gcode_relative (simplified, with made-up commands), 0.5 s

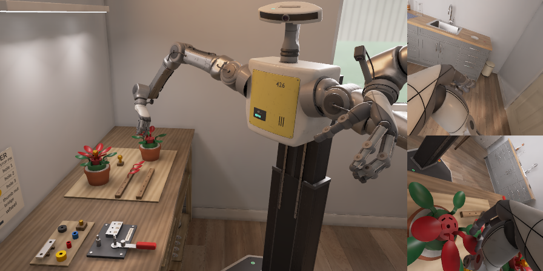R 293 -748 170, 34 -7 -94, 4 100 -6, 23, tips 14 25 134, 25 79 136, 6 48 125, -11 70 132. L 457 450 548, 68 -37 -63, -37 -92 13, 104, tips 9 10 133, 25 -112 135, 6 -113 135, -11 -113 131. Base. Camera 986 729 785, -56 -74 -37, -80 60 2

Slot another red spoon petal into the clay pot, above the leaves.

T1 G91 G1 X4.6 Y7.6 Z34.9 A-0.1 B0.1 C8.4 S22.5
T2 G91 G1 X-0.4 Y0.2 Z0.0
